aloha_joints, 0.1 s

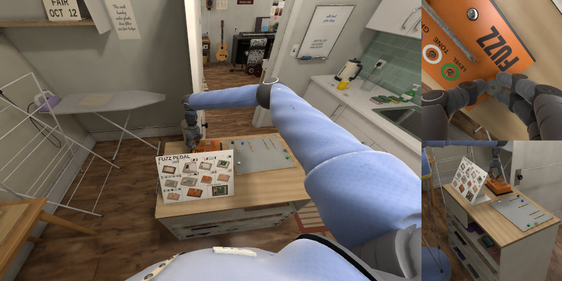R joints 84 13 -107 75 -71 -1 23, 840 16 81, 0 0 -100, -64 77 0, 13, tips 0 -19 175, 15 16 177, -15 16 177. Torso joints 872. Base. Camera 139 -14 868, 68 -9 -73, -13 -99 0
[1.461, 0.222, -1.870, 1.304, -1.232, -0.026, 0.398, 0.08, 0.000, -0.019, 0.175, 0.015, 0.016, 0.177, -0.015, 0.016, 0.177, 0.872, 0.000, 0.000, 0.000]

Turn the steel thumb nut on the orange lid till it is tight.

[1.418, 0.233, -1.788, 1.292, -1.287, -0.079, 0.796, 0.00, 0.000, -0.016, 0.174, 0.015, 0.014, 0.176, -0.015, 0.014, 0.176, 0.872, 0.000, 0.000, 0.000]
